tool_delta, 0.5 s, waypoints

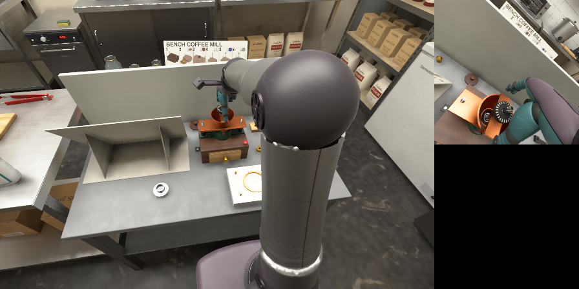R 22 498 592, 0 100 0, -14 0 99, 96, tips 15 -13 123, 23 104 125, 7 106 125, -10 40 66, -22 39 59. Base. Head -9 50. Camera 1482, 0 77 64, 100 0 0

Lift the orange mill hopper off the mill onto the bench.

R500499522t500500500i500502499m500500500r500500499l500500500 B500500500
